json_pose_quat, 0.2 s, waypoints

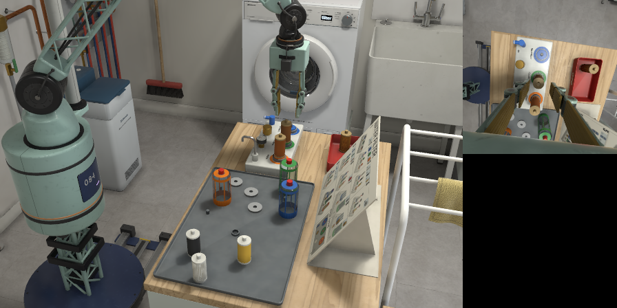R 764 328 187, 2 1 -100, 100 -1 2, 58. Base. Camera 1035 -1215 1035, -25 79 -55, 96 29 -2
{"arm": {"position": [0.764, 0.328, 0.187], "rotation": [0.004, 0.710, 0.705, 0.010], "gripper": 0.058}, "base": [0.000, 0.000, 0.000]}

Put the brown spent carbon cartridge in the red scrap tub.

{"arm": {"position": [0.762, 0.326, 0.178], "rotation": [0.000, 0.710, 0.704, 0.002]}}
